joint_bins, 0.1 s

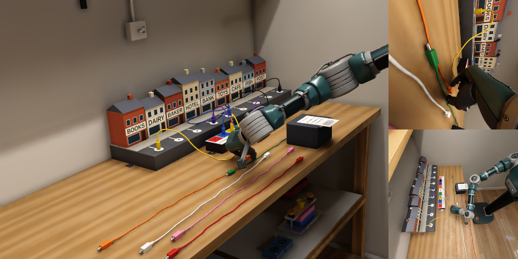R joints 62 -7 -94 64 14 -102 55, 572 75 12, 6 -70 -71, 100 7 1, 13, tips 14 27 124, 15 66 126, 7 43 74, -10 40 66, -22 39 60. Torso joints 693. Base. Camera -161 1148 550, 62 -71 -32, -77 -64 -8

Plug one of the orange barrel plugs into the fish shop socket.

128 128 128 128 128 128 128 20 127 130 128 128 127 128 128 128 128 128 128 128 128 128 128 128 128 128 128
